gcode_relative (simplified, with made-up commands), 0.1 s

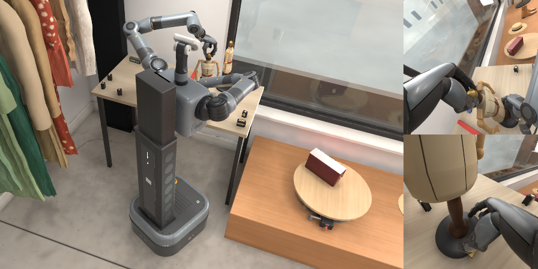R 453 155 30, 18 52 -83, 91 -42 -6, 41, tips 18 6 124, 27 84 125, 6 44 74, -13 41 66. L 463 181 354, 3 -1 -100, -93 35 -3, 19, tips 17 -26 124, 25 -61 125, 6 -62 124, -14 -43 56. Base. Camera -967 -1007 1428, 57 47 -68, 69 -72 8

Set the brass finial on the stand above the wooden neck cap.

T1 G91 G1 X0.0 Y0.0 Z0.0 A0.0 B0.0 C0.0 S41.5
T2 G91 G1 X-0.2 Y0.4 Z0.5 A0.0 B0.0 C1.1 S19.6
T2 M100 (thumb) -0.1 3.2 0.5
T2 M100 (index) 0.0 -2.0 0.5
T2 M100 (middle) 0.0 -2.0 0.5
